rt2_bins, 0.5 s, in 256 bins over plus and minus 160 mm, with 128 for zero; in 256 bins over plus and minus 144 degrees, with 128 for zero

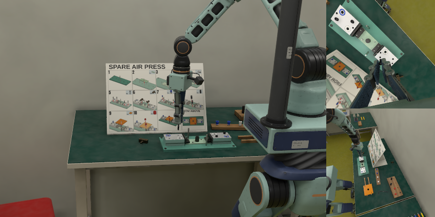R 324 339 107, 0 1 -100, -85 52 1, 8. Base. Camera -1107 630 649, 93 -15 -33, -15 -99 3

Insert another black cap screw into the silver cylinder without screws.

0 128 127 123 128 128 128 255 128 128 128
